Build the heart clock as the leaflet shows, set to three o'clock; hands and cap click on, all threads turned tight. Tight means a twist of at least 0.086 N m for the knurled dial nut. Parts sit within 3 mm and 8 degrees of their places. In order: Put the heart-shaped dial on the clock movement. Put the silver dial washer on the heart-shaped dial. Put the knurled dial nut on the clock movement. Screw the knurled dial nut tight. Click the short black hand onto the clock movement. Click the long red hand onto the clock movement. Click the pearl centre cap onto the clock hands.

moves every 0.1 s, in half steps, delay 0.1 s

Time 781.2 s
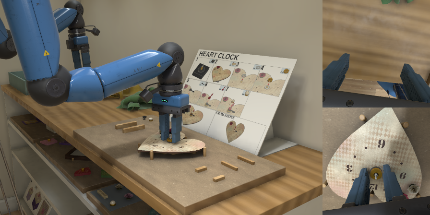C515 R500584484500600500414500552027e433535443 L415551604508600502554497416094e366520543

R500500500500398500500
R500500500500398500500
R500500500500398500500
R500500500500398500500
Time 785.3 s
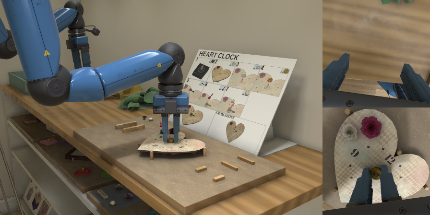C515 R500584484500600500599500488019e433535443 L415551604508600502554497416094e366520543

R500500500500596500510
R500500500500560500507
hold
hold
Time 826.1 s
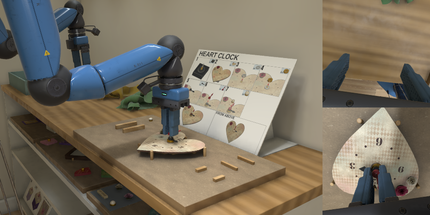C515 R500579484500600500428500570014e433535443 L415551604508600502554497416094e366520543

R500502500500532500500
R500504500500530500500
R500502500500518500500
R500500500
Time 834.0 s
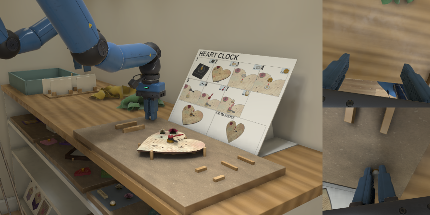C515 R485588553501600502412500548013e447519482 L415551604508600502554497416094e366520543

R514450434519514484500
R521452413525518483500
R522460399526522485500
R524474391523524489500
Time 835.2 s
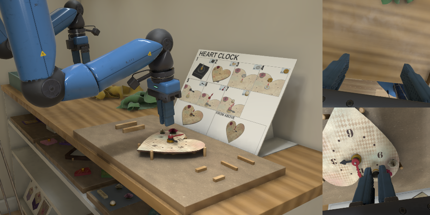C515 R498575493509599512442496581013e430536442 L415551604508600502554497416094e366520543

R506514471489506509500
R502512487495502503500
R501508497
R500506500
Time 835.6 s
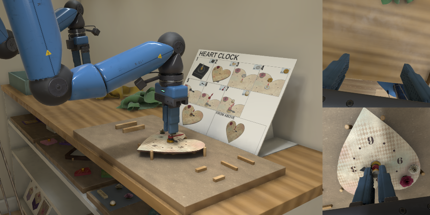C515 R500577484500600500448499585013e434535443 L415551604508600502554497416094e366520543

hold
hold
R500500500
hold
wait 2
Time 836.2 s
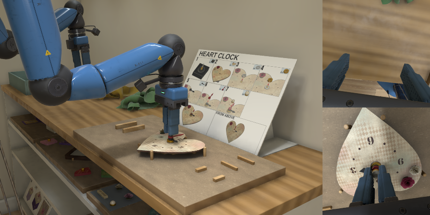C515 R501579484500600500448500585013e433535443 L415551604508600502554497416094e366520543

R500502500
hold
R499502498500502500500
R499504498500514500500
R500502500500526500500
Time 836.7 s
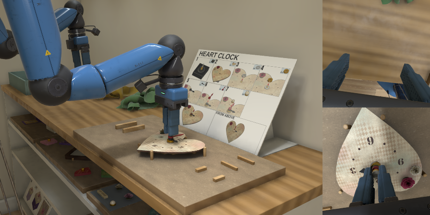C515 R500579484500600500448500586013e433535443 L415551604508600502554497416094e366520543

R500502500500530500500
R500502500500530500500
R500502500500530500500
R500502500500530500500
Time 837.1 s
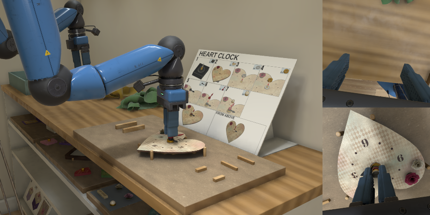C515 R500580484500600500468500595013e433535443 L415551604508600502554497416094e366520543

R500500500500518500500
hold
hold
R500504500
R499508498
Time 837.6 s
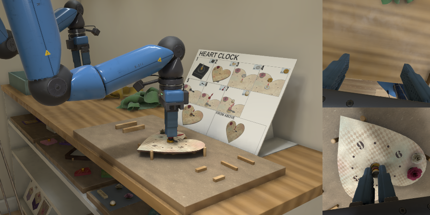C515 R501580484500600500481500598013e433535443 L415551604508600502554497416094e366520543

R499512498
R499516498
R500518500
R500520500
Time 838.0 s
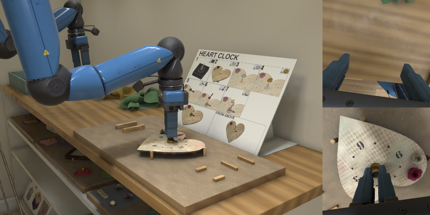C515 R500580484500600500481500598013e433535443 L415551604508600502554497416094e366520543

hold
hold
R500512500
R500506500
R500502500
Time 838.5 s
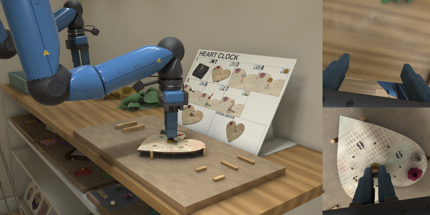C515 R500581484501600500481500598013e433535443 L415551604508600502554497416094e366520543

R500498500
R497496499
R497496499
R500496500
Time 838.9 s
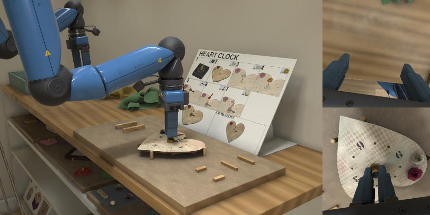C515 R500580484500600500481500598013e433535443 L415551604508600502554497416094e366520543

hold
hold
hold
R500502500
R500502500500500500515
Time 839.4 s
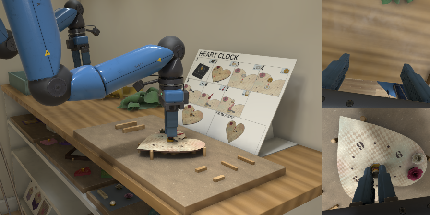C515 R500580484500600500481500598013e433535443 L415551604508600502554497416094e366520543

hold
R499500498
hold
hold
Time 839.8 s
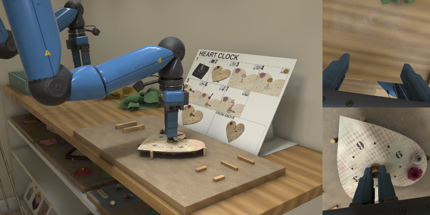C515 R500581484500600500481500598013e433535443 L415551604508600502554497416094e366520543

hold
R500498500
R500494500
R498486501
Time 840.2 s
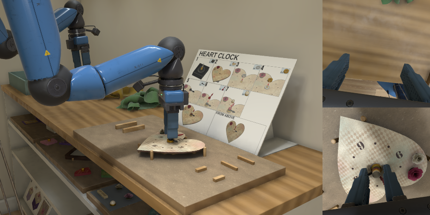C515 R500580484500600500481500598028e433535443 L415551604508600502554497416094e366520543

R497472499501500497500
R494458497502500496500
R486448492507500491500
R477442485510500485500
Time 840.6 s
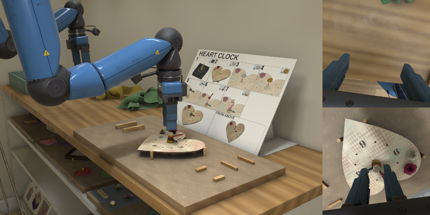C515 R499573483502600502481499598028e433535443 L415551604508600502554497416094e366520543

R470442481511500479500
R467446480512502477500
R470454481513500478500
R475462485512500481500
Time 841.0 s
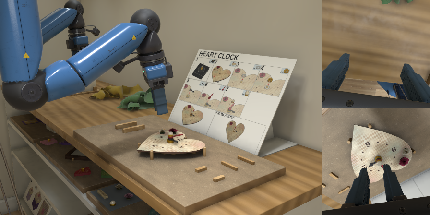C515 R493561479518598511481493598028e422536436 L415551604508600502554497416094e366520543

R482474490509500488500
R490486494505500492500
R496494498
hold
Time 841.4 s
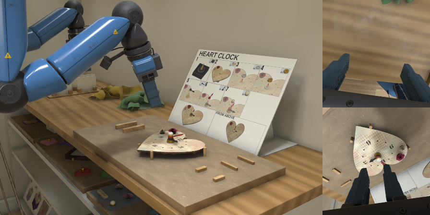C515 R490556477527595516480489597028e413536431 L415551604508600502554497416094e366520543

hold
hold
hold
hold
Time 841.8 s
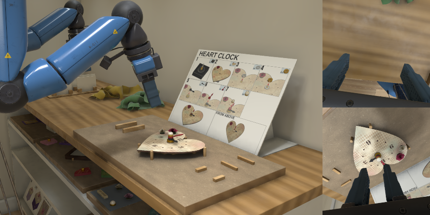C515 R490555477527595516480489597028e413536431 L415551604508600502554497416094e366520543

hold
hold
hold
hold
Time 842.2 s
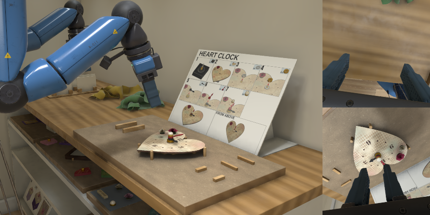C515 R490555477527595516480489597028e413536431 L415551604508600502554497416094e366520543

done
